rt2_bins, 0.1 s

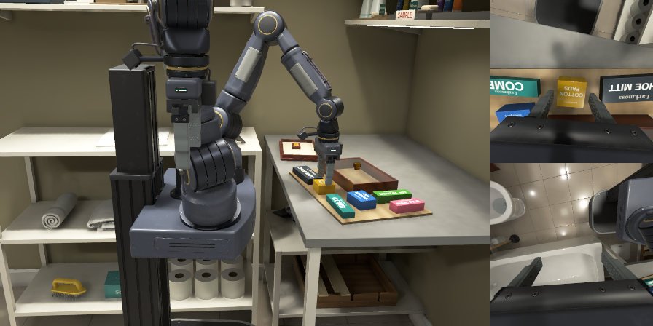R 67 -484 329, 0 0 -100, 0 100 0, 110. L 397 135 58, 0 0 -100, -19 98 0, 65. Base. Camera 177 -1148 531, -3 95 -32, 100 3 1

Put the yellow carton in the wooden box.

0 128 128 128 128 128 128 0 128 128 124 128 128 128 105 128 128 128
